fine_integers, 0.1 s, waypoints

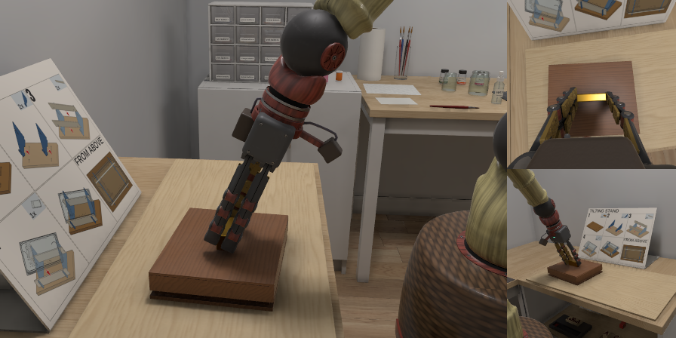R 488 130 878, 39 -2 -92, -5 -100 0, 59. Camera 388 786 1216, 9 -93 -36, -99 -11 1
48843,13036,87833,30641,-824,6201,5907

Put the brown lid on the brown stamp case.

48787,13005,87424,30680,-612,6226,4944
